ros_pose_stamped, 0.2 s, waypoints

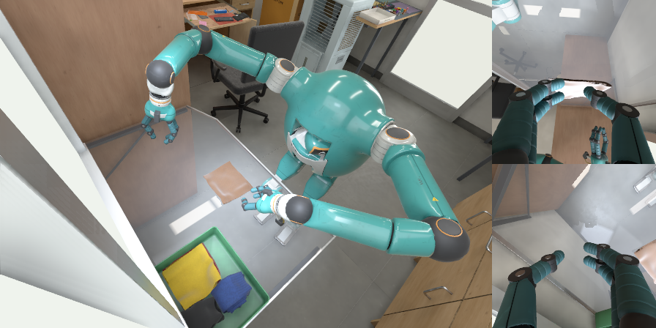R 573 -336 970, 14 -7 -99, -68 71 -15, 28, tips 0 -23 145, 12 22 146, -12 22 147. L 457 5 881, -7 -70 -71, 100 -9 -1, 28, tips 0 23 146, 12 -22 146, -12 -22 147. Base. Camera 814 227 1574, -50 -38 -78, -71 69 12
right_pose: {position: {x: 0.5730, y: -0.3360, z: 0.9698}, orientation: {x: -0.373, y: 0.924, z: -0.058, w: 0.052}}
right_gripper: {position: 0.0285}
right_thumb: {thumb_x: 0.0000, thumb_y: -0.0235, thumb_z: 0.1454}
right_index: {index_x: 0.0115, index_y: 0.0223, index_z: 0.1464}
right_middle: {middle_x: -0.0115, middle_y: 0.0219, middle_z: 0.1466}
left_pose: {position: {x: 0.4571, y: 0.0046, z: 0.8813}, orientation: {x: 0.681, y: 0.627, z: -0.281, w: 0.252}}
left_gripper: {position: 0.0284}
left_thumb: {thumb_x: 0.0000, thumb_y: 0.0234, thumb_z: 0.1457}
left_index: {index_x: 0.0115, index_y: -0.0219, index_z: 0.1463}
left_middle: {middle_x: -0.0115, middle_y: -0.0224, middle_z: 0.1468}
base: {forward: 0.0000, left: 0.0000, turn_left: 0.000}

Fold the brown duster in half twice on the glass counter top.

right_pose: {position: {x: 0.5728, y: -0.3360, z: 0.9698}, orientation: {x: -0.374, y: 0.924, z: -0.058, w: 0.052}}
right_thumb: {thumb_x: 0.0000, thumb_y: -0.0231, thumb_z: 0.1451}
right_index: {index_x: 0.0115, index_y: 0.0229, index_z: 0.1464}
right_middle: {middle_x: -0.0115, middle_y: 0.0218, middle_z: 0.1467}
left_pose: {position: {x: 0.4651, y: -0.0065, z: 0.8856}, orientation: {x: 0.695, y: 0.640, z: -0.252, w: 0.212}}
left_gripper: {position: 0.0289}
left_thumb: {thumb_x: 0.0000, thumb_y: 0.0233, thumb_z: 0.1458}
left_index: {index_x: 0.0115, index_y: -0.0220, index_z: 0.1463}
left_middle: {middle_x: -0.0115, middle_y: -0.0229, middle_z: 0.1469}
